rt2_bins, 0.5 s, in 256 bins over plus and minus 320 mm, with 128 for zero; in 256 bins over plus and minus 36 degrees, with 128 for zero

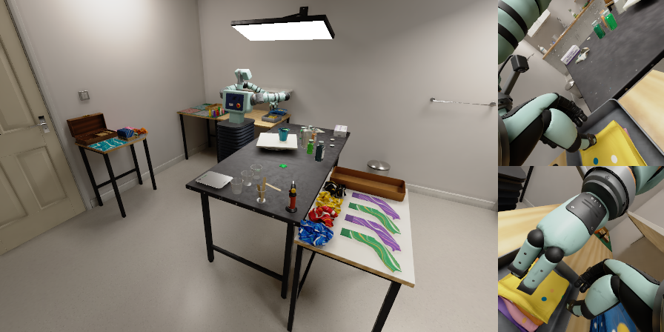R 561 -203 926, 0 0 -100, 14 99 0, 23, tips 13 21 104, 18 57 105, 3 58 105. L 480 -204 925, 0 0 -100, -10 99 0, 24, tips 13 -21 105, 17 -58 105, 3 -58 105. Base. Camera -2154 -1458 1615, 76 46 -45, 52 -86 0

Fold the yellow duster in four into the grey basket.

0 128 136 138 128 128 130 180 128 128 128 128 128 128 128 128 128 128 136 138 128 128 130 179 128 128 128 128 128 128 128 128 128 128 128 128
